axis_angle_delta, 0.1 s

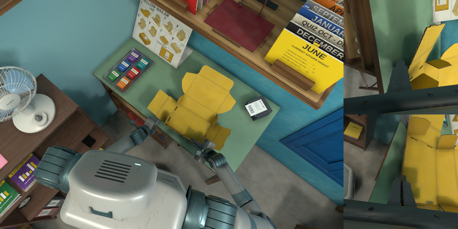R 432 -133 46, 43 56 -70, 90 -26 35, 3. L 519 102 27, 75 -22 -62, 59 -19 78, 0. Base. Camera 90 -107 1369, 33 10 -94, 30 -96 0

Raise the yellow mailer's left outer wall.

right position: -0.1 0.1 -0.8; rotation: -0.95 0.30 0.09 5.5; gripper: 0.0
left position: -0.4 -2.0 1.1; rotation: -0.96 0.27 -0.01 4.1
base: 0.0 0.0 0.0
